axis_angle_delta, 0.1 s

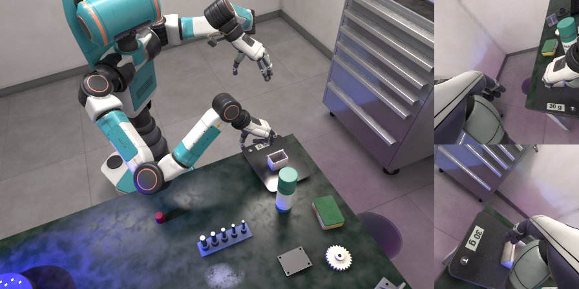R 584 -69 848, 0 -9 -100, 81 59 -5, 84, tips 15 -2 122, 24 96 121, 7 97 123, -9 31 78, -18 32 68. L 517 63 1031, 0 0 -100, -100 0 0, 93, tips 15 10 122, 21 -103 119, 4 -105 123, -13 -106 119, -28 -102 98. Camera 804 -720 1660, -33 56 -76, 91 41 -9

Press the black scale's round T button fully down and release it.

right position: -4.5 0.2 -1.0; rotation: 0.26 0.94 -0.20 7.6; gripper: 8.4; thumb: 0.0 0.0 0.0; index: 0.0 0.0 0.0; middle: 0.0 0.0 -0.1; ring: 0.0 0.0 0.0; little: 0.0 0.0 0.3
left position: 0.0 0.0 0.0; rotation: 0.23 -0.31 0.92 0.1
